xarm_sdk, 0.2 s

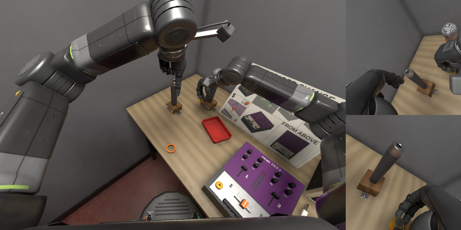R 533 -166 153, 1 0 -100, 90 43 1, 14, tips 16 30 124, 24 60 125, 6 56 125, -10 43 56, -22 42 51. L 436 -28 317, 0 0 -100, -100 0 0, 96, tips 15 12 123, 24 -105 124, 6 -106 125, -10 -40 71, -22 -37 66. Base. Head -2 49. Camera 77 -4 564, 64 -2 -76, -3 -100 0
right.set_servo_cartesian([533.1, -166.3, 152.8, 179.6, 0.3, 115.5])
right.set_gripper_position(120)
right.move_thumb(15.5, 29.6, 124.4)
right.move_index(23.7, 60.2, 125.4)
right.move_middle(5.6, 56.2, 125.0)
right.move_ring(-9.9, 42.8, 55.6)
right.move_little(-21.9, 42.0, 51.0)
left.set_servo_cartesian([436.2, -28.1, 317.2, 179.9, 0.0, -90.0])
left.set_gripper_position(850)
left.move_thumb(15.1, 12.2, 123.0)
left.move_index(24.0, -105.4, 124.4)
left.move_middle(5.9, -106.2, 125.3)
left.move_ring(-9.8, -39.7, 71.3)
left.move_little(-21.5, -37.4, 65.5)
base.move(0.0, 0.0, 0.0)
head.move(-1.9, 48.9)

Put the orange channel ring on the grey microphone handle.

right.set_servo_cartesian([533.1, -166.3, 152.9, 179.6, 0.3, 115.5])
right.set_gripper_position(0)
right.move_thumb(18.4, 42.9, 121.0)
right.move_index(21.7, 49.2, 121.4)
right.move_middle(5.6, 54.1, 124.0)
right.move_ring(-10.0, 43.0, 55.3)
right.move_little(-21.4, 41.5, 51.4)
left.set_servo_cartesian([436.2, -28.1, 317.2, 180.0, 0.0, -90.0])
left.move_thumb(15.1, 12.0, 123.1)
left.move_index(24.1, -105.4, 124.3)
left.move_middle(6.0, -106.2, 125.3)
left.move_ring(-9.8, -39.7, 66.3)
left.move_little(-21.5, -39.4, 59.5)
head.move(-2.1, 48.9)
